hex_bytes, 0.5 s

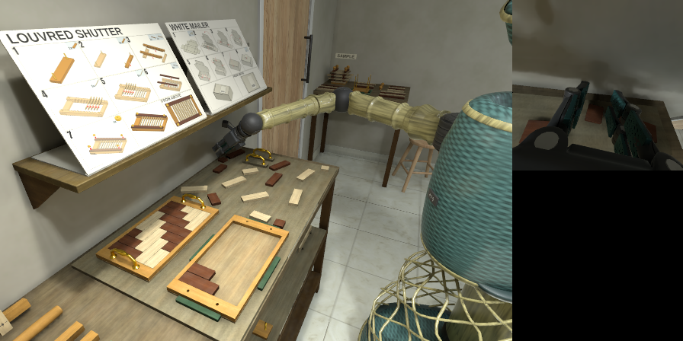R -153 558 1245, -60 67 44, 60 0 80, 40. Camera 634, 0 47 88, 100 0 0

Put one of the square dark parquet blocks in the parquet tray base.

7D386588D800800800A47
